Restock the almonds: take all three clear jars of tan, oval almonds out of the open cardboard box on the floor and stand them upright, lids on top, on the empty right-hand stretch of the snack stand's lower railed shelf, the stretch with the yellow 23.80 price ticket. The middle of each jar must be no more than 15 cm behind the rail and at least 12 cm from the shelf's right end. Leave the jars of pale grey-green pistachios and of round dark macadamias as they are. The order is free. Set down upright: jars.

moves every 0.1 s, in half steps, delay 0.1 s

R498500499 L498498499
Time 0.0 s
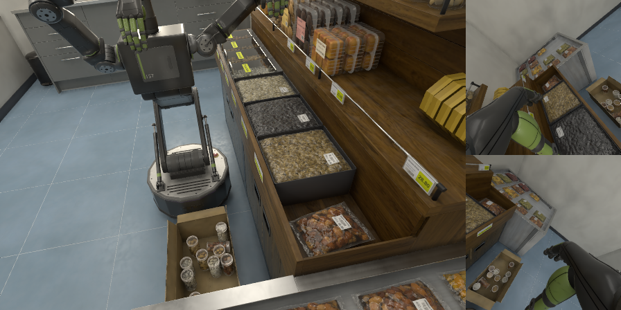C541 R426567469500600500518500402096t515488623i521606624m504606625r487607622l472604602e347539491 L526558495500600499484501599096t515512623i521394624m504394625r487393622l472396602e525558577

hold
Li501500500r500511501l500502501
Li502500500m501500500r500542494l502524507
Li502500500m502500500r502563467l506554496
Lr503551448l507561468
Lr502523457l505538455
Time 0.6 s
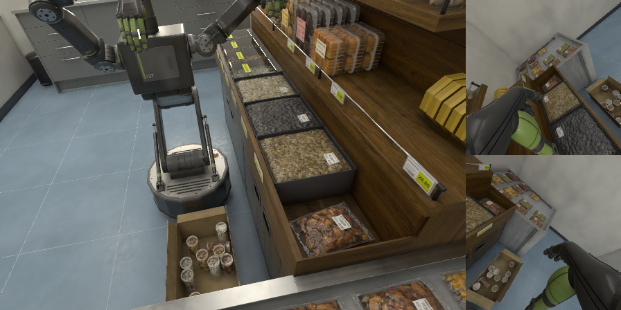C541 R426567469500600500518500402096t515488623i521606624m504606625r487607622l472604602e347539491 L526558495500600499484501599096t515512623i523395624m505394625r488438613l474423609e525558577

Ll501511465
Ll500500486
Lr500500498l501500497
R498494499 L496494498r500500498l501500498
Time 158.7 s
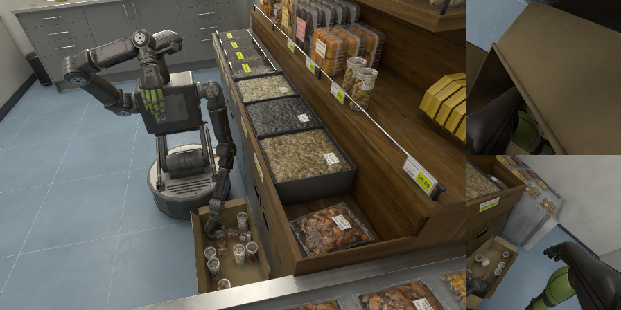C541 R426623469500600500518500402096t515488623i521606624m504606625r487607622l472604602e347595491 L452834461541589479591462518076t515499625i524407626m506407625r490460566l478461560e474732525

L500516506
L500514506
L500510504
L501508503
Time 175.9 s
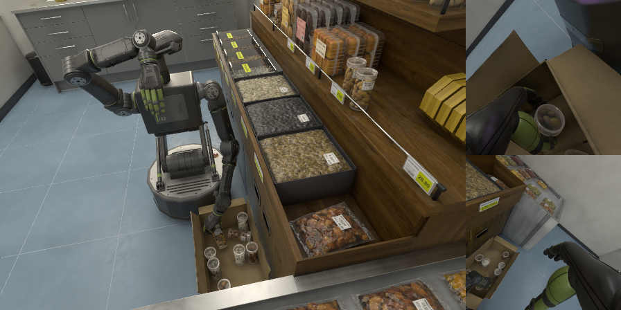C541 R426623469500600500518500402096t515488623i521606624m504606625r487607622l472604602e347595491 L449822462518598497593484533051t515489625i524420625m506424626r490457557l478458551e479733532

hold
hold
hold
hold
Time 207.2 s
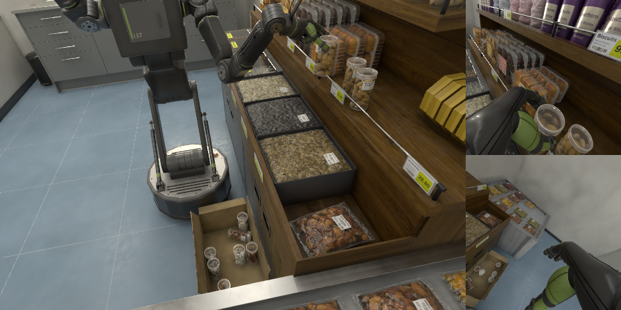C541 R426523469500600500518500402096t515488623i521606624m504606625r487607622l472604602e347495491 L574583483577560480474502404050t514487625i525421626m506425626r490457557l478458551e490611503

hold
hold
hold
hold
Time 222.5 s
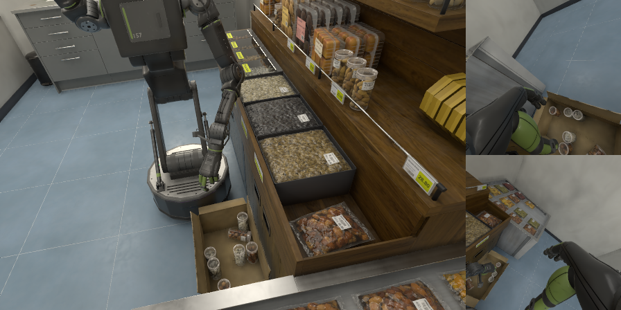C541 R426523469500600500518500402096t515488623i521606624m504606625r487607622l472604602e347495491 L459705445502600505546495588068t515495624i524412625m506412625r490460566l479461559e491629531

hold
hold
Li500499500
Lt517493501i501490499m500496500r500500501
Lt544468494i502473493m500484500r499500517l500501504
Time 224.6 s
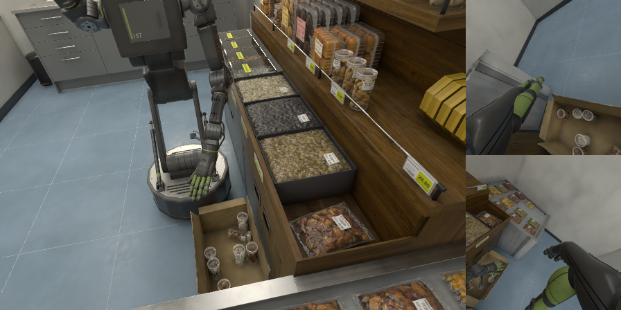C541 R426523469500600500518500402096t515488623i521606624m504606625r487607622l472604602e347495492 L458704440512599495552498585029t556396575i527356597m505347602r482355598l460377585e475635534

L504508510500502494500e473504508
L501502507
L501498503
hold
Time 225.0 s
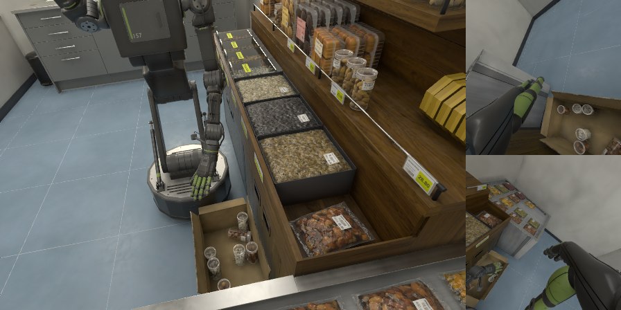C541 R426523469500600500518500402096t515488623i521606624m504606625r487607622l472604602e347495491 L460706442517598495553495584029t556396575i527356597m505347602r482355598l460377585e469636536

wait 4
L500498500
hold
hold
hold
R499500502 L500500500
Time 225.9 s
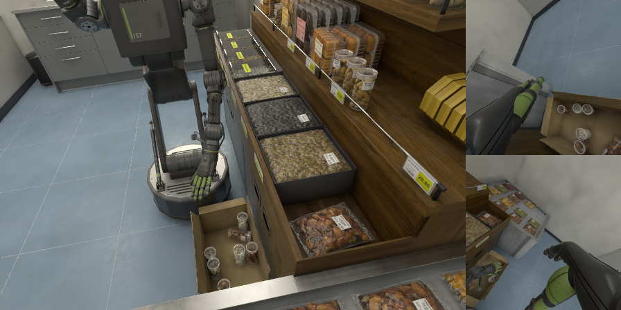C541 R426523469500600500518500402096t515488623i521606624m504606625r487607622l472604602e347495491 L460706442517598495553495584029t556396575i527356597m505347602r482355598l460377585e469636536

R499506502e500508500 L500504500e498508499
R498514504e500516500 L499512502e497516501
R498520504e500524500 L499520502e499524502
R498524504e500528500 L499524502e500528500
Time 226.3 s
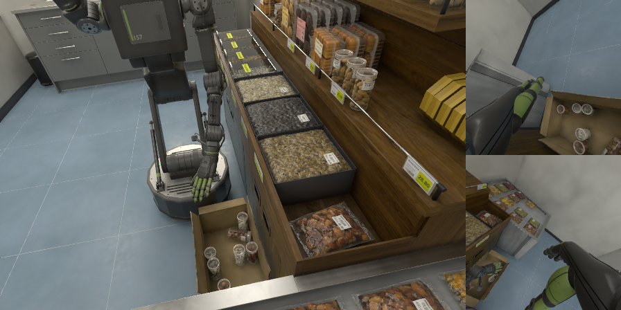C541 R426526469500600500518500402096t515488623i521606624m504606625r487607622l472604602e347497491 L460709442517598495553495584029t556396575i527356597m505347602r482355598l460377585e469638536

R499530502e500534500 L499530502e500534500
R499536502e500538500 L500536500e501538498
R499542502e499542497 L500542500e501540498
R499548502e497544497 L500546500e500540496
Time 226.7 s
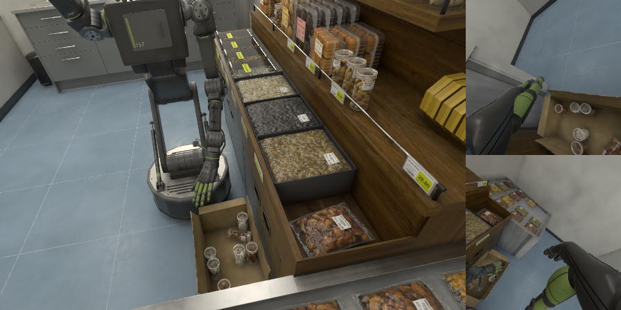C541 R426534469500600500518500402096t515488623i521606624m504606625r487607622l472604602e347504491 L460717442517598495553495584029t556396575i527356597m505347602r482355598l460377585e469645535

R499548502e497544497 L499548502e499540497
R497540501e498542499 L499540502e500540500
R498538504e500540500 L499538502e500540500
R498538504e500540500 L499538502e500540500
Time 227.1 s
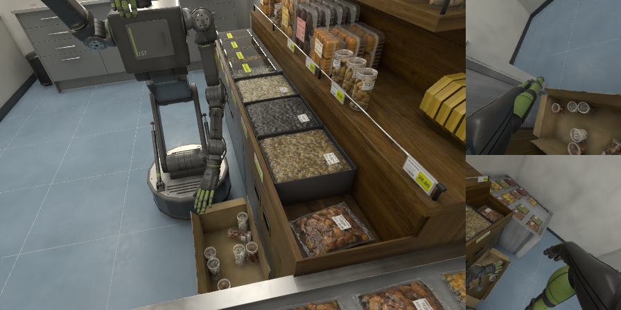C541 R426544469500600500518500402096t515488623i521606624m504606625r487607622l472604602e347514491 L460727442517598495553495584029t556396575i527356597m505347602r482355598l460377585e469654535

R499534502e500538500 L499534502e500540500
R499534502e500538500 L500534500e500540500
R498538504e500540500 L500538500e500540500
R499538502e499540502 L500538500e500542500
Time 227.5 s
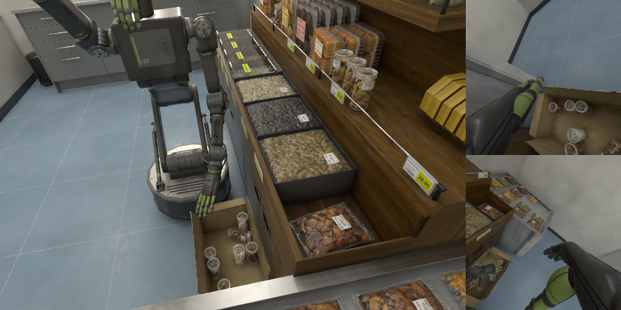C541 R426553469500600500518500402096t515488623i521606624m504606625r487607622l472604602e347522491 L460736442517598495553495584029t556396575i527356597m505347602r482355598l460377585e469662535

R499538502e500540500 L499538502e500540500
R499538502e500540500 L499538502e500540500
R499538502e500540500 L499536502e502540501
R499540502e500540500 L500538500e500540500
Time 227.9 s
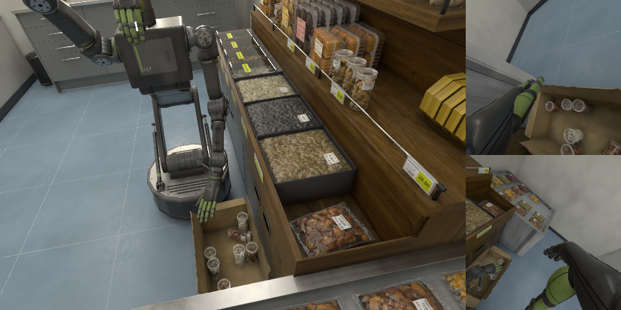C541 R426562469500600500518500402096t515488623i521606624m504606625r487607622l472604602e347531491 L460745442517598495553495584029t556396575i527356597m505347602r482355598l460377585e469671535

R499538502e500540500 L500540500e500540500
R497538501e500540500 L500538500e500542500
R497536501e500540500 L500536500e500540500
R499536502e500540500 L499536502e500540500
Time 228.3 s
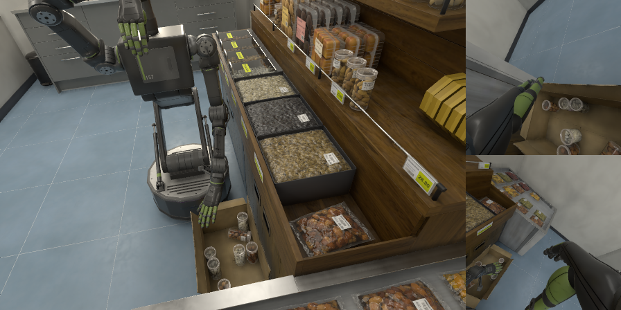C541 R426571469500600500518500402096t515488623i521606624m504606625r487607622l472604602e347540491 L460753442517598495553495584029t556396575i527356597m505347602r482355598l460377585e469680535

R500540500e500540500 L499540502e500540500
R500540500e500540500 L500540500e500540500
R499538502e500540500 L500538500e500540500
R499536502e500540500 L500536500e500540500
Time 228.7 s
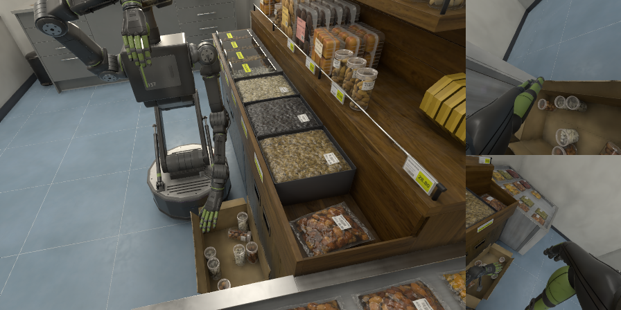C541 R426581469500600500518500402096t515488623i521606624m504606625r487607622l472604602e347551491 L460764442517598495553495584029t556396575i527356597m505347602r482355598l460377585e469691535

R499538502e500540500 L500536500e500540500
R500540500e500540500 L500540500e500540500
R500538500e500540500 L500538500e500540500
R499540502e500540500 L500540500e500540500
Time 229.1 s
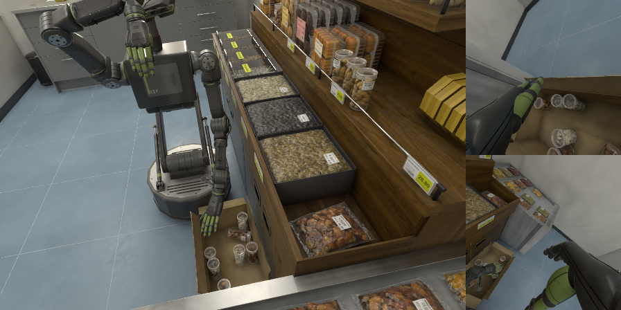C541 R426589469500600500518500402096t515488623i521606624m504606625r487607622l472604602e347558491 L460771442517598495553495584029t556396575i527356597m505347602r482355598l460377585e469698535

R499538502e500540500 L500538500e500540500
R498538499e500540500 L500538500e500542500
R498538499e500540500 L499538502e500542500
R499540502e500540500 L499540502e500540500
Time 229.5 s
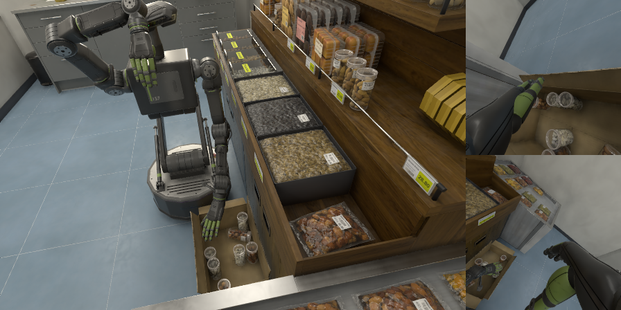C541 R426597469500600500518500402096t515488623i521606624m504606625r487607622l472604602e347567491 L460780442517598495553495584029t556396575i527356597m505347602r482355598l460377585e469707535

R499538502e500540500 L500538500e500540500
R500538500e500540500 L500538500e500540500
R500538500e500540500 L500536500e500540500
R500538500e500540500 L500536500e500540500
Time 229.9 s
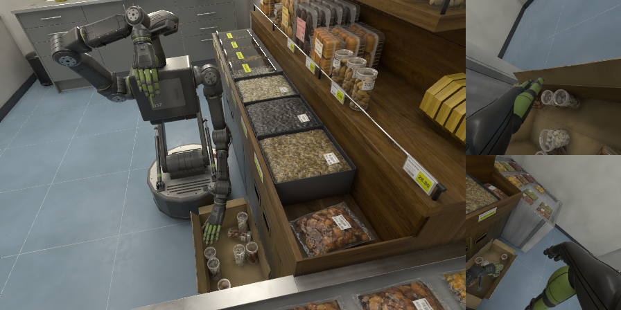C541 R426607469500600500518500402096t515488623i521606624m504606625r487607622l472604602e347578491 L460790442517598495553495584029t556396575i527356597m505347602r482355598l460377585e469718535

R500538500e500540500 L500538500e500540500
R500538500e500540500 L500540500e500540500
R499538502e499540502 L500540500e500540500
R497536501e499540502 L498536499e500540500
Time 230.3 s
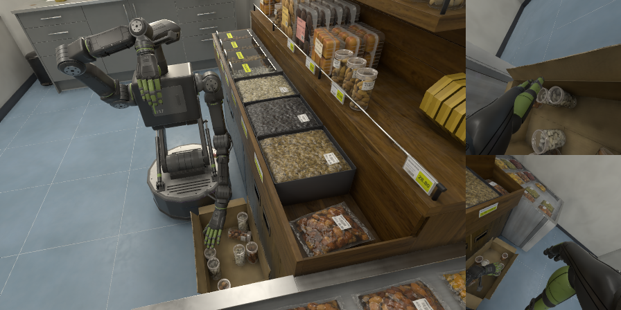C541 R426616469500600500518500402096t515488623i521606624m504606625r487607622l472604602e347587491 L460799442517598495553495584029t556396575i527356597m505347602r482355598l460377585e469727535

R498532499e501538503 L500530500e501540503
R500526500e503536503 L500526500e500540504
R500520500e503526503 L500520500e501530503
R500512500e500516500 L500512500e500516500
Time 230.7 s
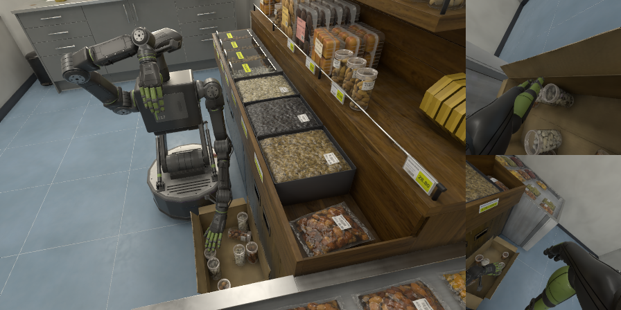C541 R426622469500600500518500402096t515488623i521606624m504606625r487607622l472604602e347594492 L460805442517598495553495584029t556396575i527356597m505347602r482355598l460377585e469735536

R500506500e501506498 L500506500e500506500
R500504500
hold
hold
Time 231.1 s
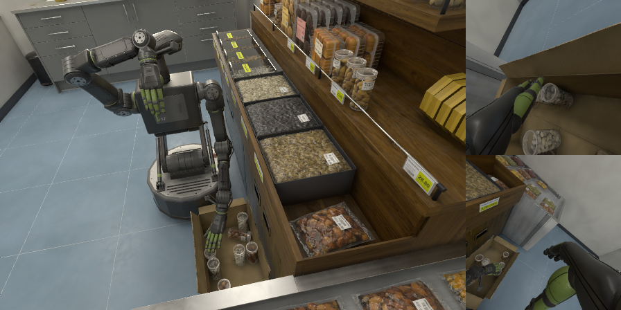C541 R426623469500600500518500402096t515488623i521606624m504606625r487607622l472604602e347595491 L460806442517598495553495584029t556396575i527356597m505347602r482355598l460377585e469736536

L500508494
L500518489e508494480
L498526484e515490469
L499530482e508488464
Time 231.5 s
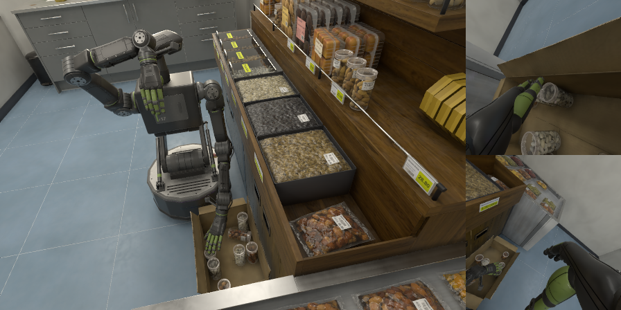C541 R426623469500600500518500402096t515488623i521606624m504606625r487607622l472604602e347595491 L460809441517598495554495584029t556396575i527356597m505347602r482355598l460377585e470735533

L495526481500502500500
L492520484
L491512485
L489506489
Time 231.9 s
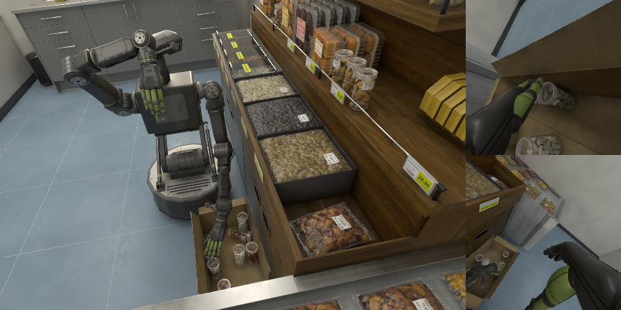C541 R426623469500600500518500402096t515488623i521606624m504606625r487607622l472604602e347595491 L458814437518598495554494584029t556396575i527356597m505347602r482355598l460377585e470732526

L488502493
L488500493
L488500493
L484498491
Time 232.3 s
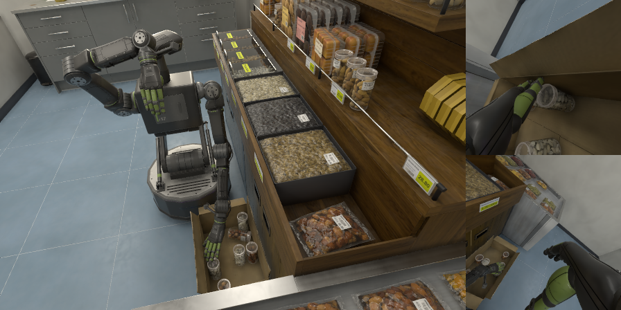C541 R426623469500600500518500402096t515488623i521606624m504606625r487607622l472604602e347595491 L457815435518598495554495584029t555396575i525358598m505347602r482355598l460377585e469731523

L482498491t500499499i502498498
L480498490
L479498489t501499498i503498498
L477498488t499499498i504496495
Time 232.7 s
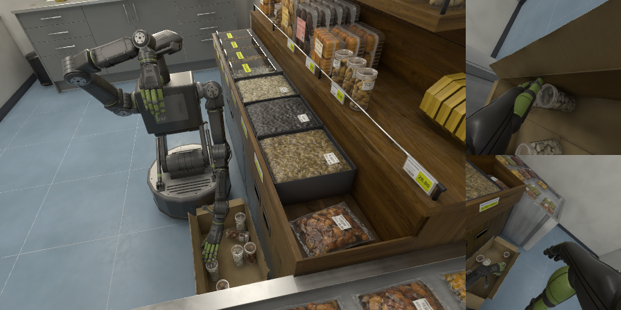C541 R426623469500600500518500402096t515488623i521606624m504606625r487607622l472604602e347595491 L454815433517598495554495584029t555396575i525358599m505347602r482355598l460377585e467730521

L475496488t502500498i504497495
L473496487t499499499
L470496483t501500499i505496494e492484473
L468498483t500500499i505497496e494482467
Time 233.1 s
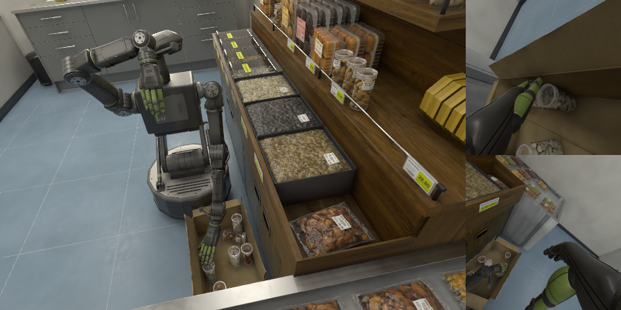C541 R426623469500600500518500402096t515488623i521606624m504606625r487607622l472604602e347595491 L450815431517598495554495584028t555396574i525358598m505347602r482355598l460377585e465729517

L473496482i505498497e491482470
L474496485t500500501e487484473
L477496488t502501500e488484476
L479496489t501500500e488484478
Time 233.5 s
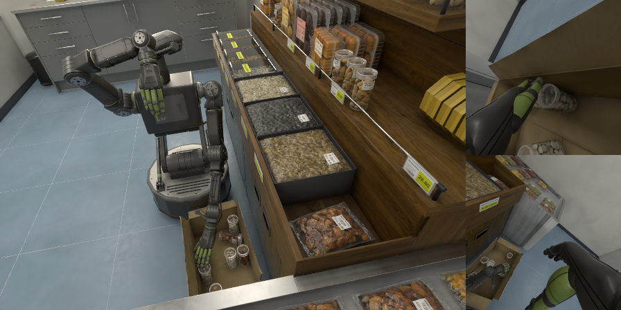C541 R426623469500600500518500402096t515488623i521606624m504606625r487607622l472604602e347595491 L445815428517598495554495584028t555396574i526360599m505347602r482355598l460377585e463725512

L480498492t500500501e487484479
L481498492t499500500i504496496e489484480
Lt500500501
Lt498499500i505495495
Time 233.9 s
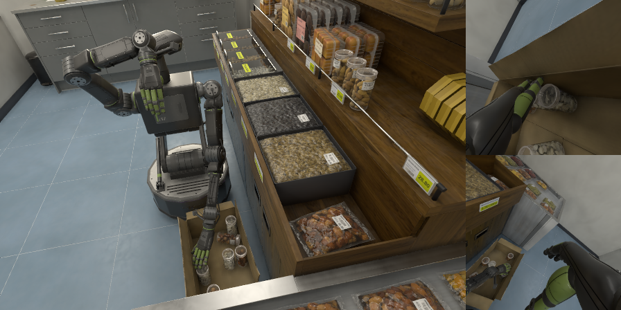C541 R426623469500600500518500402096t515488623i521606624m504606625r487607622l472604602e347595491 L443815426517598495554495584028t556396575i526360600m505347602r482355598l460377585e462722507

L492496499t494498500
Lt496498499i505494494
Lt500500499i505494493
Lt504501500i505492491
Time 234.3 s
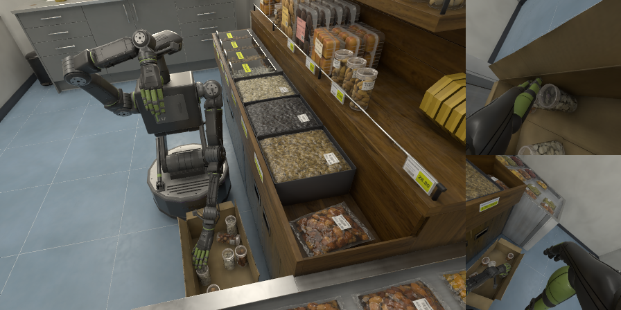C541 R426623469500600500518500402096t515488623i521606624m504606625r487607622l472604602e347595491 L443815426517598495554495584026t552395574i526359600m505347602r482355598l460377585e462722507

Li505493490
Li505492489
hold
Li505492489
